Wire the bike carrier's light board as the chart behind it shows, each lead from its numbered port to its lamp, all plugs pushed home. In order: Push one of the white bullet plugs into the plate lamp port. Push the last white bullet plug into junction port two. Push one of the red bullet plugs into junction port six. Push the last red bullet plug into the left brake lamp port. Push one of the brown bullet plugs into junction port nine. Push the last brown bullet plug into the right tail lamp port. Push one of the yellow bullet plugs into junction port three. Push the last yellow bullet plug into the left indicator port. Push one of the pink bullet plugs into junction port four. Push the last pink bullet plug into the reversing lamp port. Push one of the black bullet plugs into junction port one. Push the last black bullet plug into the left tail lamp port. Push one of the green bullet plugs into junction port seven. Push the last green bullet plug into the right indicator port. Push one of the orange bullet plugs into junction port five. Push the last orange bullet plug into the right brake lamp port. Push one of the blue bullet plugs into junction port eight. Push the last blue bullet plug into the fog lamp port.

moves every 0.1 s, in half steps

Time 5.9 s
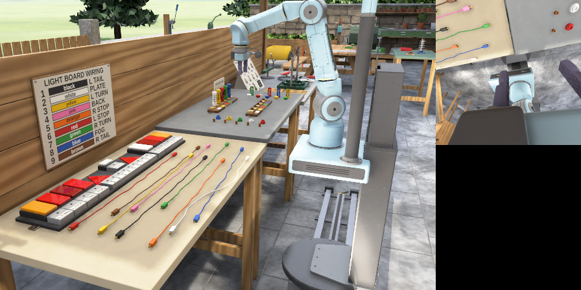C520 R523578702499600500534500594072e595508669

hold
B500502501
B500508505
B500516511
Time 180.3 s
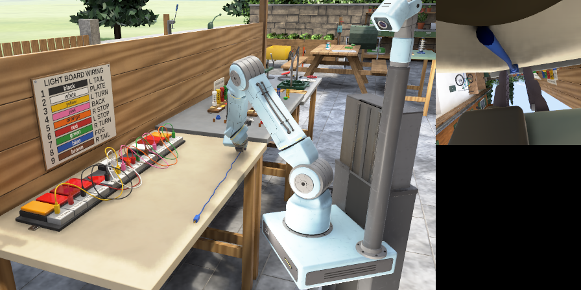C520 R526656665519565574403500525022e524557579

R500506508500500500478
R497500504
R496500501
hold
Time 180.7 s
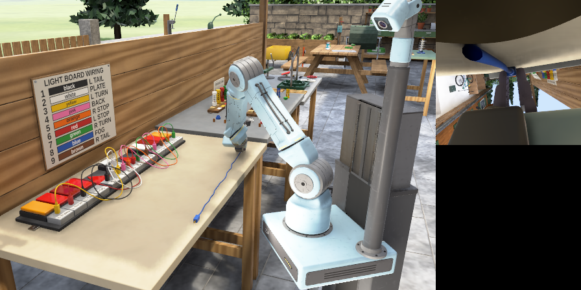C520 R525657665519565574403500525012e523558580

hold
hold
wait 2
R498484500498504502500
R496468497493508503500
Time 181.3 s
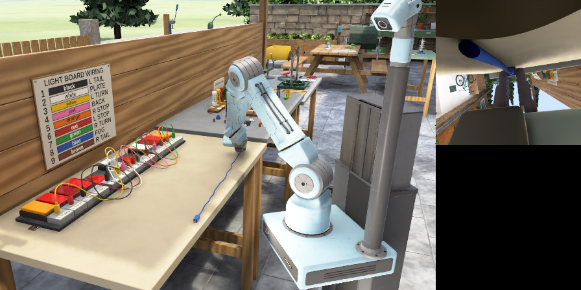C520 R525656665520565573403500526012e523558579

R491462494491510504500
R487468493491512504500e528478493
R485474493489512504500e542478506
R487476491487512504500e543480510
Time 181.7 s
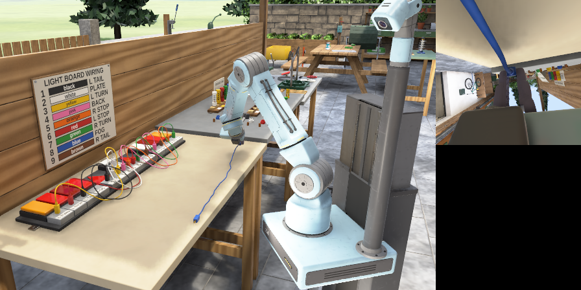C520 R523648664523571567406499534012e528553577

R483472491487512504500e537484507
R467468481482520507500e531488506
R445464471475530513500
R426464461472536517500
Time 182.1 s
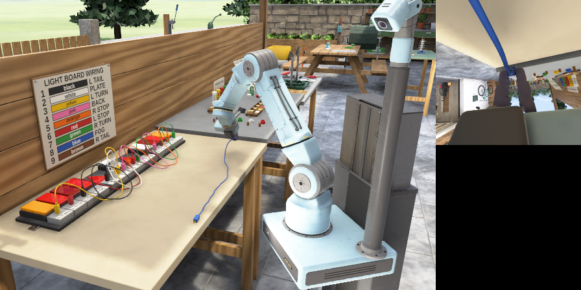C520 R515641660528581552412499548012e535551578

R419466456469538521500
R415472455471538523500
R413474456473540525500
R409476456475540526500
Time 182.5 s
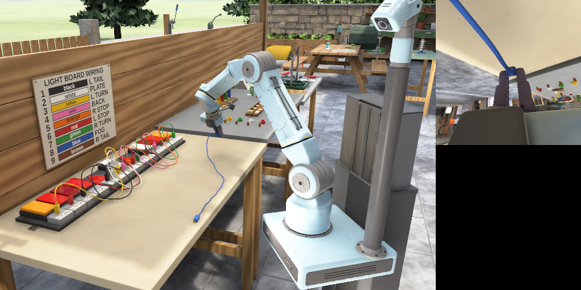C520 R497634650524594525430499571012e533553581

R411478456476538528500
R409480456480538531500
R408482458482540531500
R406486457484540531500
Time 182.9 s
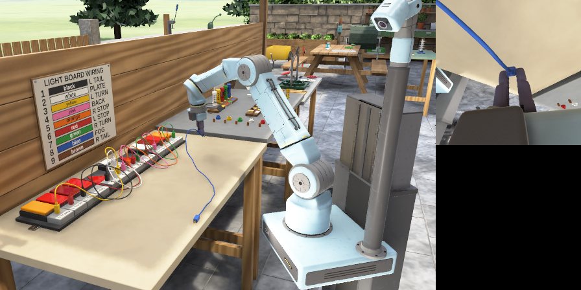C520 R477629640507600504453499588012e529556582

R404490459487540534500
R404490459489538535500
R406494461491538535500
R405498463495538536500
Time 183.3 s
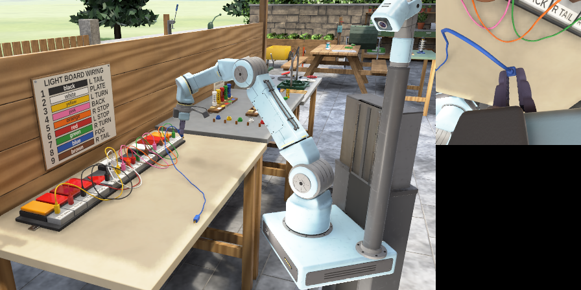C520 R457627630482598496481500598012e526557581

R405498463499540538500
R403502463501540539500
R405506465503538537500
R410516470505538536500
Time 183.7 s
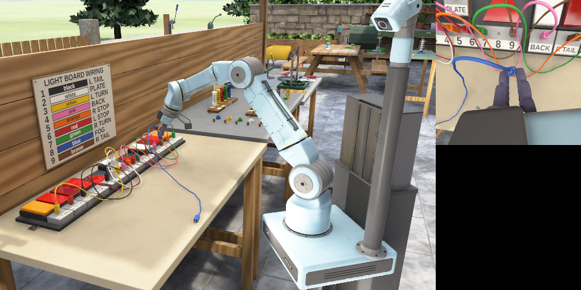C520 R436627622456589504509500600012e522557576

R415528475510538534500
R433542487509530528500
R452552495508522520500
R473546501506514511500
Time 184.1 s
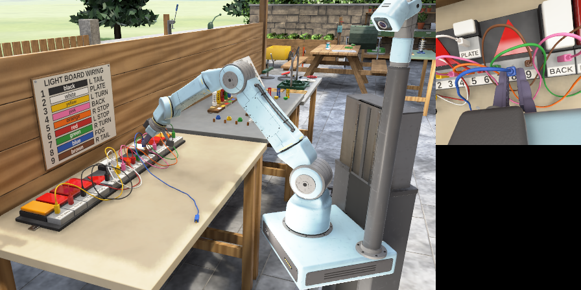C520 R421635618440578520532500595012e515560571

R487532502
R497516504
hold
hold
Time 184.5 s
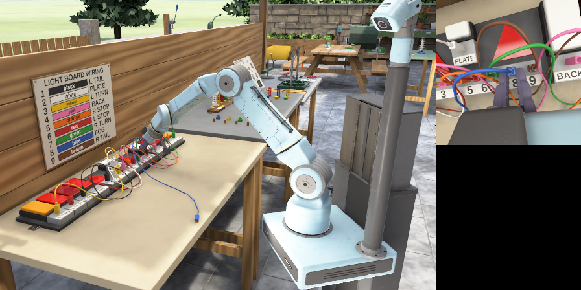C520 R419640618440577522534500594012e512562572

hold
hold
R500510498502500502500
R500518498
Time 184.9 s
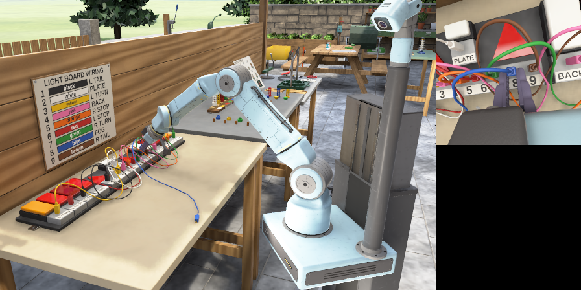C520 R419641618439576522534500594012e512563572

R500522500502500502500
R500520500
R500522500
R500524500
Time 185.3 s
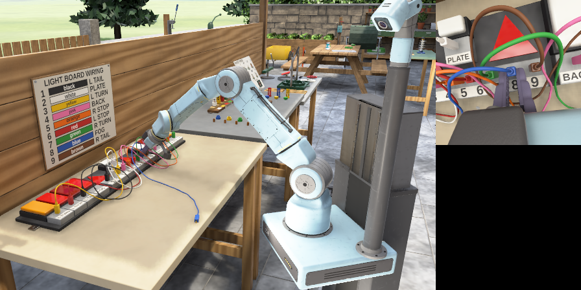C520 R419645618438575523534499594012e512564574

R500530500
R500532500
R500528500
hold
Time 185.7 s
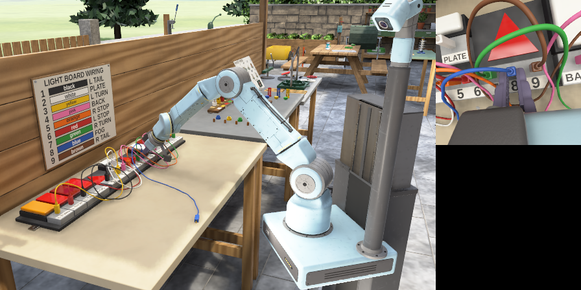C520 R419647618437574524534499594012e512565576

R500512500
R500502500
R500500500498500498500
hold
hold
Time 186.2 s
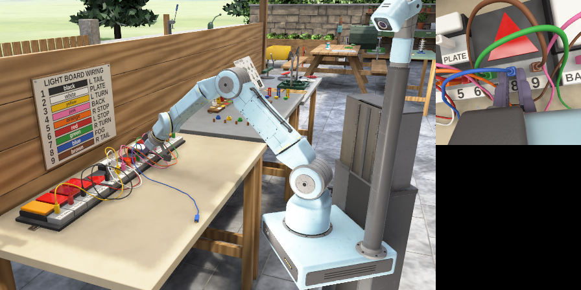C520 R419647618438575523534499594012e512565575

R500500498500500500510
R500500498500500500507
hold
hold
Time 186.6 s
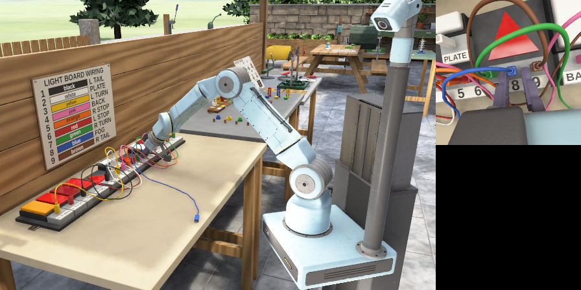C520 R419647618438575523534500594019e512565575

R500496498
R503492494
R507486493
R512482492
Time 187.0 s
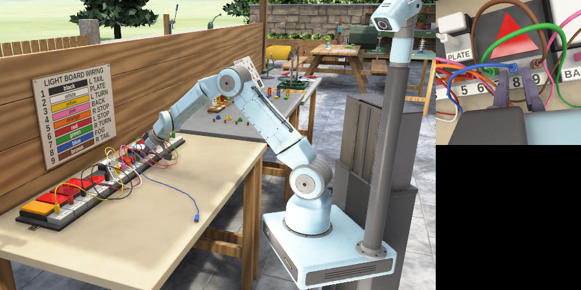C520 R420644617438575523534499594019e513563574

R520466492498502498500
R531444488497506493500
R540428481493512484503
R546422472487520475500e515462425
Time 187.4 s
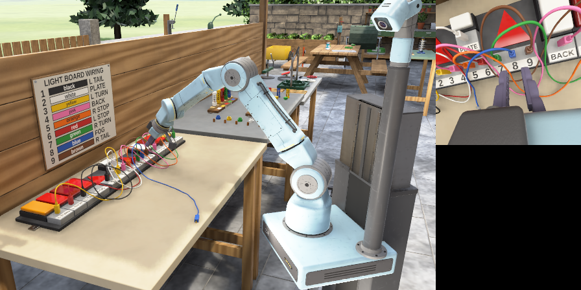C520 R428632614446581523540500592022e517556565

R551432459484528468500e510470429
R558450442481534464500
R560472422479534463500
R560492412476532467500
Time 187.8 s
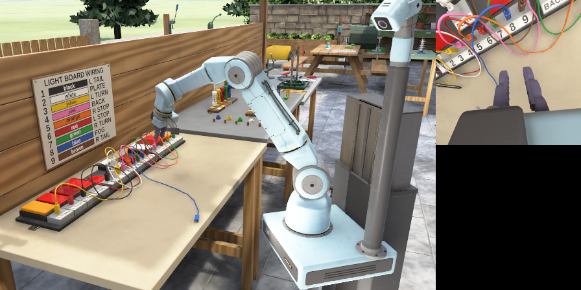C520 R440623600473594520560500580022e519550550

R562506404474532468500
R560512400470534468500
R558516401469534470500
R556518399467532473500
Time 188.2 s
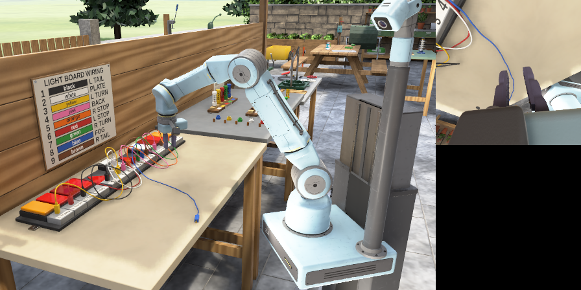C520 R454626579498600502578501562022e522548543

R557516397464532475500
R555516399464532477500
R553518394461532478500
R553516394461532482500
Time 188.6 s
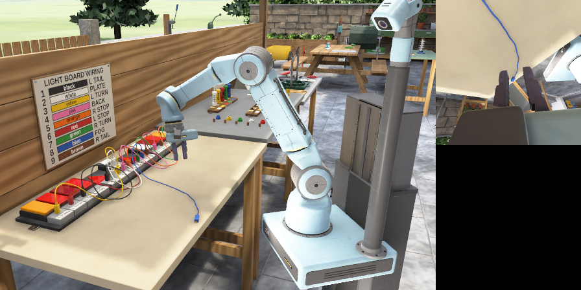C520 R465629557511596474591501542022e526545540

R553518396460534484500
R553518398460534486500
R548522399458532488500
R544528403457532492500
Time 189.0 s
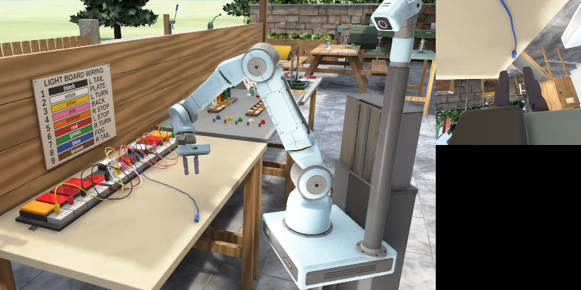C520 R477633535510583445598501518022e531543539

R536542409458532494500
R527556426464530497500
R516560448472524499500
R508552469482516500500
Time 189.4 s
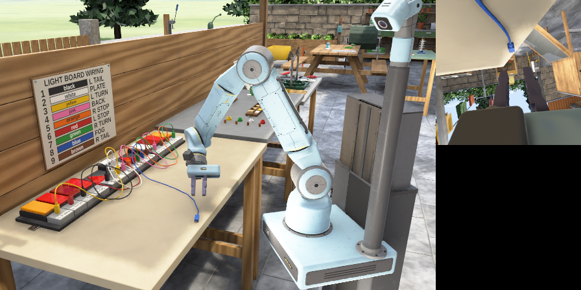C520 R482645521499567426600500499022e527545539

R501536486490508500500
hold
R500504498
hold
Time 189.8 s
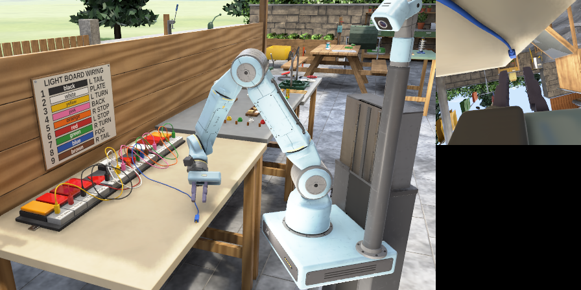C520 R482648520497565424600500497022e523547539

hold
R500508492
R499516484
R497524473500498500500
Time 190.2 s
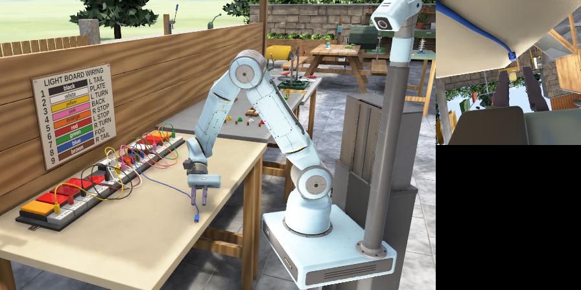C520 R482650517497565424600500497022e522548538

R498526469
R498526469
R499524473
R500516482
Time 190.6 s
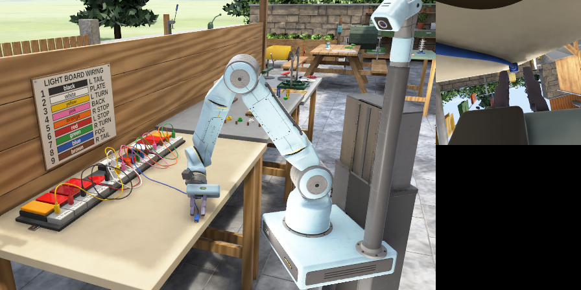C520 R481656511498564424600500497022e518551535

R500508490500500500478
R503504494
R507502497
hold
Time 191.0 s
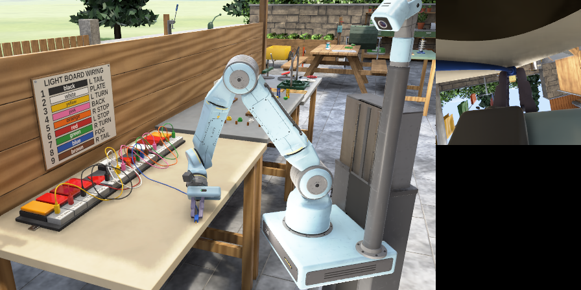C520 R482656510498564424600500497012e517551535

hold
hold
hold
hold
R500486502504496501500
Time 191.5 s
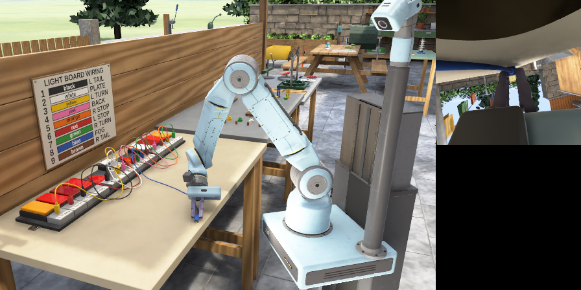C520 R482656510498565424600500498012e517551535

R497468504508492500500
R489448506518486502500
R475438513528478501500
R457442520534472503500
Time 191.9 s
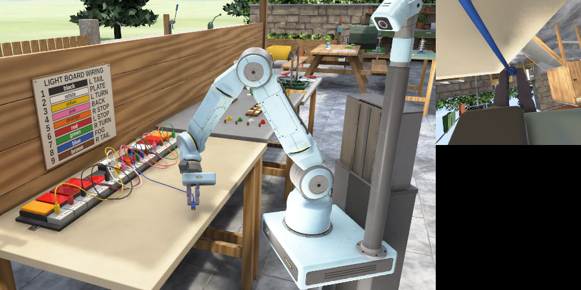C520 R478644512507576436599501511012e526545532

R441450529538468505500
R433458532539468508500
R426464534539468510500
R420470535538466514500
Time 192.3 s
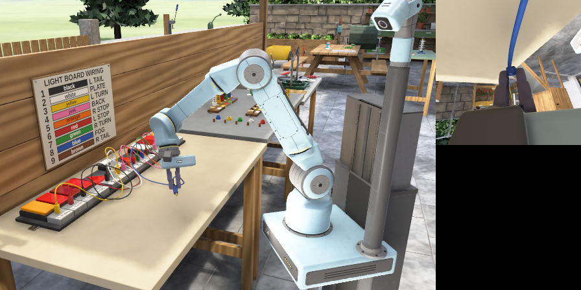C520 R463635519513592463594501535012e526546528

R419472537538466516500
R419474537535466517500
R415478538535468519500
R413484538534468523500
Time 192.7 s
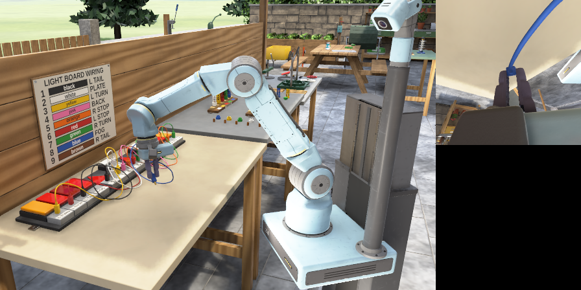C520 R445630527506599491582501557012e519551524

R411486538534466525500
R411490536531466527500
R407492537529466528500
R409496537527466530500
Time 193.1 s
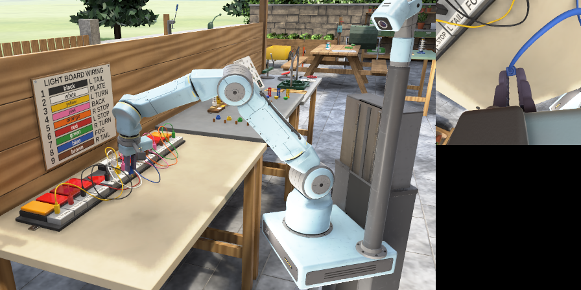C520 R425627535485598512566500575012e512556522

R407502537524466531500
R408506535524466533500
R408512533522466535500
R417524529517468536500
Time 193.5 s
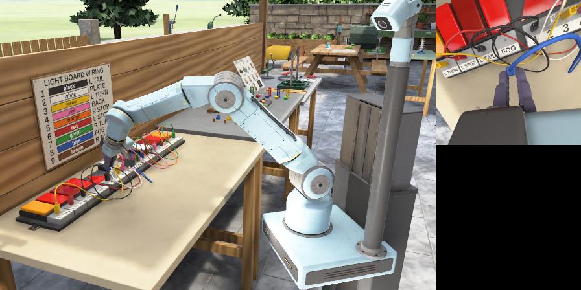C520 R405628542457588521545500589012e506562522

R428538527516470534500
R445548520511476527500
R463552513506484520500
R480544508504490511500
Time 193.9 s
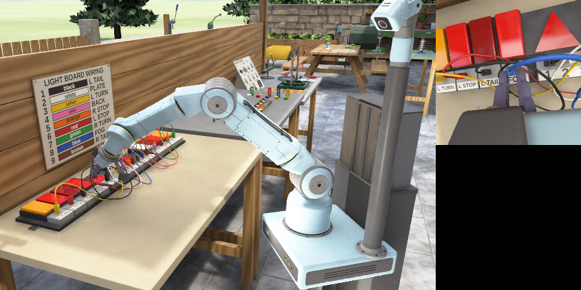C520 R394638545439577519530500595012e500567526

R493530505
R500514502
hold
R500502500
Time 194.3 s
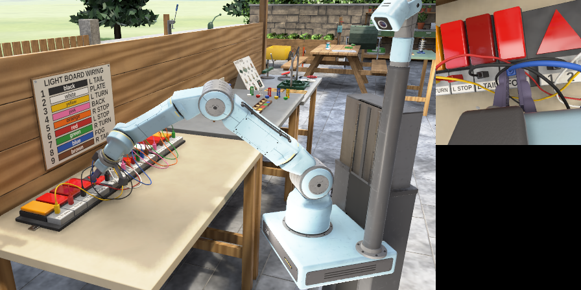C520 R394640546439577519530500596012e499568526

hold
hold
hold
hold
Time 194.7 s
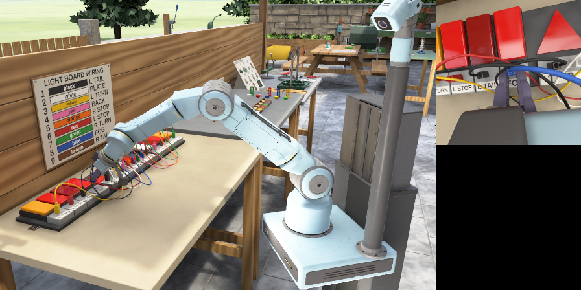C520 R394640546439577519530500596012e499568526

hold
hold
hold
R500502500
R500510502501500504500
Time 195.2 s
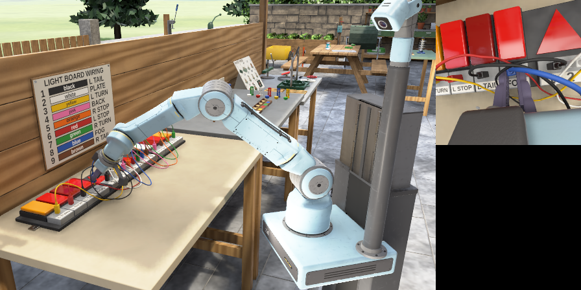C520 R394640546438576519530500596012e499568526

R502518502503500505500
R502518500
R500516500502500502500
R500520500
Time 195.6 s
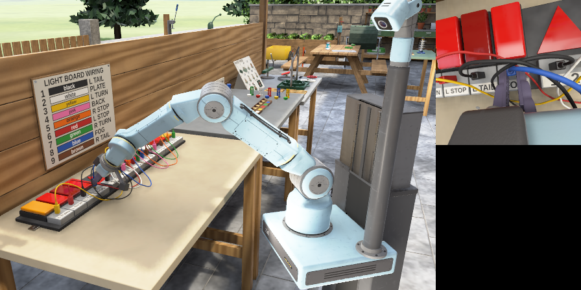C520 R394644546437575520530499596012e498570525

R500524500
R500530500
R500534502
R500524500
